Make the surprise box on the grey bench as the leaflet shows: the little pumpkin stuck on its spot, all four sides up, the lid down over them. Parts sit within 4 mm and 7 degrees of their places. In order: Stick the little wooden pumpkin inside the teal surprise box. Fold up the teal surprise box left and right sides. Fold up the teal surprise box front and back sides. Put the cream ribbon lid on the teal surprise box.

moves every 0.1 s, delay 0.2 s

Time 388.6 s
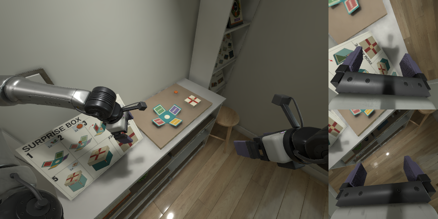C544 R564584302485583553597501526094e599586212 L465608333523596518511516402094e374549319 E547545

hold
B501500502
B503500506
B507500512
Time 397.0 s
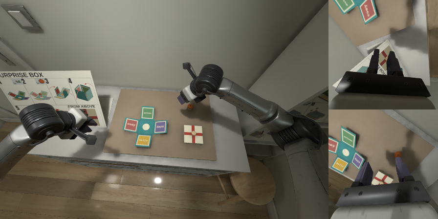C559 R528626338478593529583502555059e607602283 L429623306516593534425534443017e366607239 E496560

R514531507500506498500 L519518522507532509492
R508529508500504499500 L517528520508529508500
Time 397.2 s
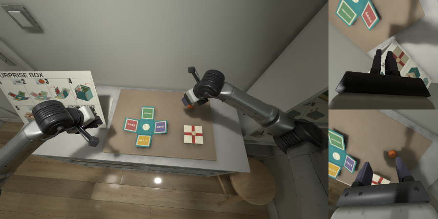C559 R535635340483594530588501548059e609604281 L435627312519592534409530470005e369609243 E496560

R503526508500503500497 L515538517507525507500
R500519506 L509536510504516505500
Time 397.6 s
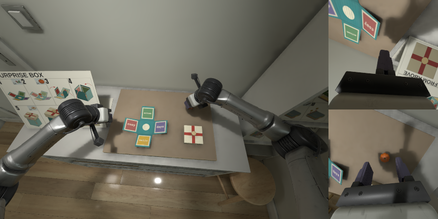C559 R537646343485594531590500543059e608608279 L441641319522591535402521506000e374614246 E496560

R499502501
hold
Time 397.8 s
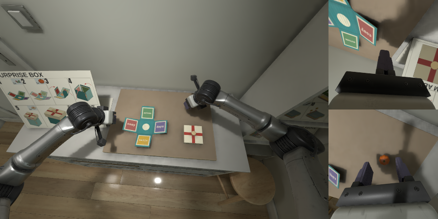C559 R537647344485594531590500543056e608609279 L441644319522591536402521508000e374615246 E496560

hold
hold
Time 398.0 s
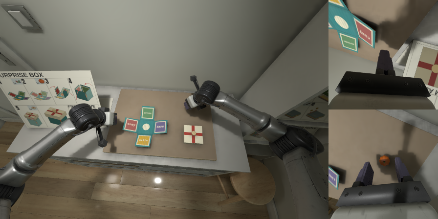C559 R536648344485594531590500543056e608609279 L441644319522591536402521508000e374615246 E496560

hold
R499507503500500500497
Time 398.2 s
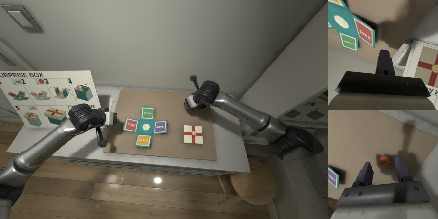C559 R536647344485594531590500543056e608609279 L441644319522591536402521508000e374615245 E496560

R498515506500500499488
R497519507
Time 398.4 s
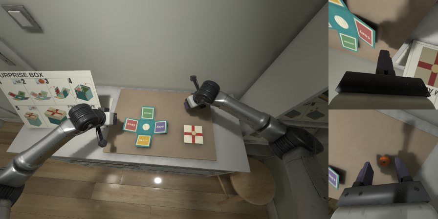C559 R536648345485594531590500543056e607609279 L441644319522591536402521508000e374615245 E496560

R497518506500500500500
R499511504
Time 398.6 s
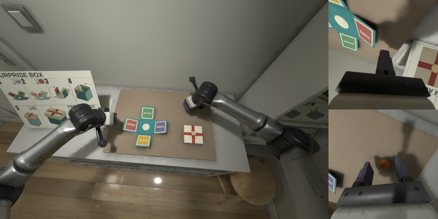C559 R536653346486594531590500543044e606611280 L441644319522591536402521508000e374615245 E496560

hold
hold
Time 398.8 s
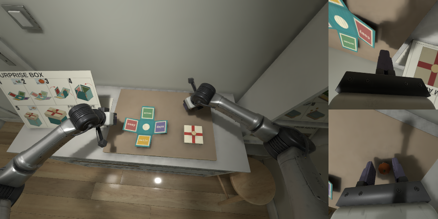C559 R535655347485594531590500544044e604612280 L441644319522591536402521508000e374615245 E496560

R500500500500500500460
R500500500500500500460
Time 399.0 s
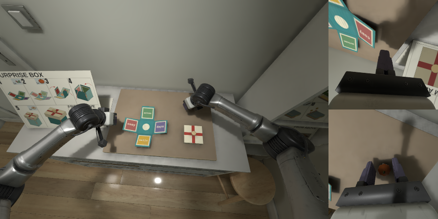C559 R535655347485594531590500544044e604612280 L441644319522591536402521508000e374615245 E496560

R500500500500500500465
hold
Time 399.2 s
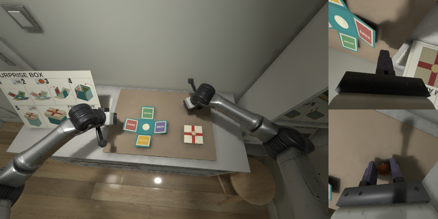C559 R535655347485594531590500544031e604612280 L441644319522591536402521508000e374615245 E496560

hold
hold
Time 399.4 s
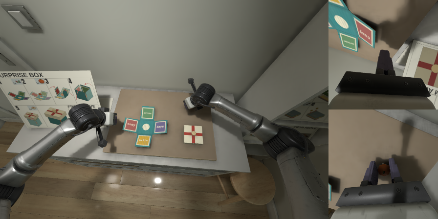C559 R535655347485594531590500544030e604612280 L441644319522591536402521508000e374615245 E496560

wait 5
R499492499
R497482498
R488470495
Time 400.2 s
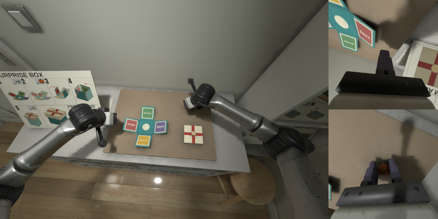C559 R535654347485594531590500544030e605612280 L441644319522591536402521508000e374615245 E496560

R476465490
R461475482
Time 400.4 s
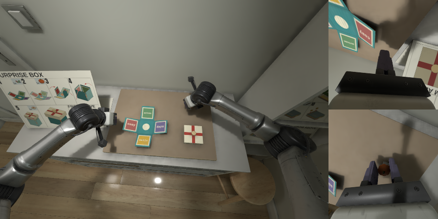C559 R533648346485594531590500543031e604610281 L441644319522591536402521508000e374615245 E496560

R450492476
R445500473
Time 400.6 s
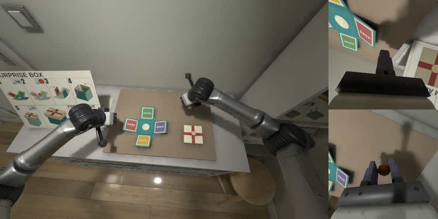C559 R523642341485594531590500543031e601609284 L441644319522591536402521508000e374615245 E496560

R444501473
R445501474
